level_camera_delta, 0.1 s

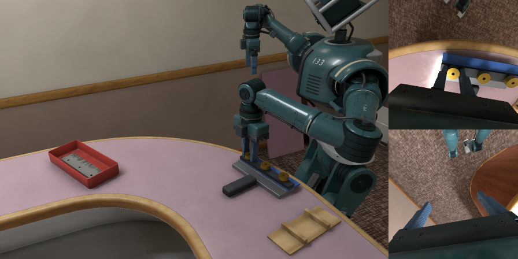R 215 413 1365, 0 100 0, 5 0 -100, 110. L 144 547 892, -1 100 0, 50 0 -86, 28. Base. Camera 590, -2 45 89, 100 5 0

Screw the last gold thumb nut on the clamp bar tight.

R500500500 L500500500500496500490 B500500500
